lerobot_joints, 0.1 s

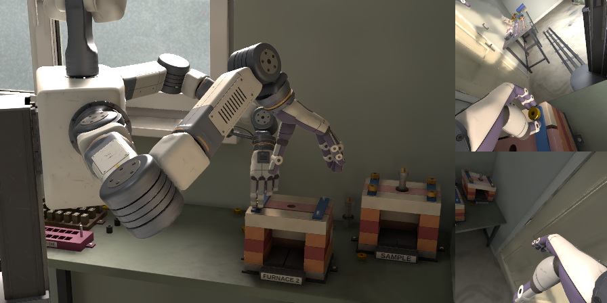R joints 109 89 -75 125 -92 88 -145, 420 -380 491, 0 0 -100, 100 0 0, 96, tips 15 -12 123, 21 106 124, 4 106 125, -13 107 122, -28 104 102. L joints 91 43 -111 89 130 -58 -81, 509 153 209, 0 1 -100, 31 95 1, 28, tips 15 -25 124, 24 -68 125, 7 -68 125, -10 -40 64, -21 -39 59. Torso joints 819. Base. Camera -41 -1502 896, 26 92 -30, 96 -27 0
{"right_j1.pos": 109.1, "right_j2.pos": 89.2, "right_j3.pos": -74.8, "right_j4.pos": 124.5, "right_j5.pos": -91.6, "right_j6.pos": 88.0, "right_j7.pos": -144.6, "right_grip.pos": 100, "right_thumb_x.pos": 15.0, "right_thumb_y.pos": -12.0, "right_thumb_z.pos": 123.1, "right_index_x.pos": 21.1, "right_index_y.pos": 105.7, "right_index_z.pos": 124.2, "right_middle_x.pos": 4.0, "right_middle_y.pos": 106.3, "right_middle_z.pos": 125.3, "right_ring_x.pos": -12.5, "right_ring_y.pos": 106.7, "right_ring_z.pos": 121.6, "right_little_x.pos": -28.1, "right_little_y.pos": 104.4, "right_little_z.pos": 102.2, "left_j1.pos": 90.8, "left_j2.pos": 43.3, "left_j3.pos": -110.8, "left_j4.pos": 88.9, "left_j5.pos": 129.8, "left_j6.pos": -58.1, "left_j7.pos": -80.5, "left_grip.pos": 30, "left_thumb_x.pos": 15.2, "left_thumb_y.pos": -25.1, "left_thumb_z.pos": 124.2, "left_index_x.pos": 23.6, "left_index_y.pos": -68.5, "left_index_z.pos": 125.2, "left_middle_x.pos": 6.5, "left_middle_y.pos": -68.4, "left_middle_z.pos": 125.3, "left_ring_x.pos": -9.7, "left_ring_y.pos": -39.7, "left_ring_z.pos": 64.0, "left_little_x.pos": -21.4, "left_little_y.pos": -39.0, "left_little_z.pos": 58.5, "t1.pos": 818.8, "forward.pos": 0.0, "left.pos": 0.0, "turn_left.pos": 0.0}

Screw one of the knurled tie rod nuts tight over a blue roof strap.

{"right_j1.pos": 109.1, "right_j2.pos": 89.2, "right_j3.pos": -74.8, "right_j4.pos": 124.4, "right_j5.pos": -91.7, "right_j6.pos": 88.0, "right_j7.pos": -144.7, "right_grip.pos": 100, "right_thumb_x.pos": 14.9, "right_thumb_y.pos": -12.0, "right_thumb_z.pos": 123.1, "right_index_x.pos": 21.1, "right_index_y.pos": 105.6, "right_index_z.pos": 124.3, "right_middle_x.pos": 3.9, "right_middle_y.pos": 106.3, "right_middle_z.pos": 125.3, "right_ring_x.pos": -12.6, "right_ring_y.pos": 106.7, "right_ring_z.pos": 121.6, "right_little_x.pos": -28.2, "right_little_y.pos": 104.3, "right_little_z.pos": 102.2, "left_j1.pos": 96.3, "left_j2.pos": 48.5, "left_j3.pos": -118.5, "left_j4.pos": 99.7, "left_j5.pos": 122.1, "left_j6.pos": -38.3, "left_j7.pos": -54.1, "left_grip.pos": 29, "left_thumb_x.pos": 15.1, "left_thumb_y.pos": -25.3, "left_thumb_z.pos": 124.1, "left_index_x.pos": 23.3, "left_index_y.pos": -68.4, "left_index_z.pos": 125.2, "left_middle_x.pos": 6.5, "left_middle_y.pos": -68.5, "left_middle_z.pos": 125.3, "left_ring_x.pos": -9.7, "left_ring_y.pos": -39.7, "left_ring_z.pos": 65.4, "left_little_x.pos": -21.5, "left_little_y.pos": -39.1, "left_little_z.pos": 59.2, "t1.pos": 818.4, "forward.pos": 0.0, "left.pos": 0.0, "turn_left.pos": 0.0}
